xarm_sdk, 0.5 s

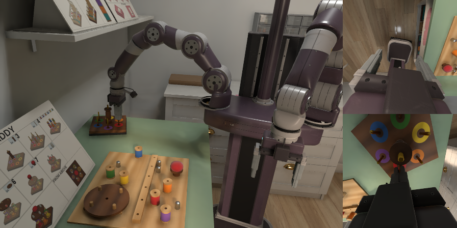R 70 -650 853, 0 -1 -100, -98 -19 0, 5. L 410 55 955, 0 0 -100, 0 -100 0, 94. Base. Camera 1037 -24 1377, -86 -31 -41, -36 93 4
right.set_servo_cartesian([70.4, -649.7, 852.7, 179.8, -0.4, -78.8])
right.set_gripper_position(44)
left.set_servo_cartesian([409.9, 54.9, 955.3, -179.9, 0.1, 0.0])
left.set_gripper_position(850)
base.move(0.0, 0.0, 0.0)

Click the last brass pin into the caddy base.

right.set_servo_cartesian([70.2, -649.8, 844.4, 179.8, -0.4, -78.8])
right.set_gripper_position(0)
left.set_servo_cartesian([409.9, 55.0, 955.3, -180.0, 0.1, 0.0])
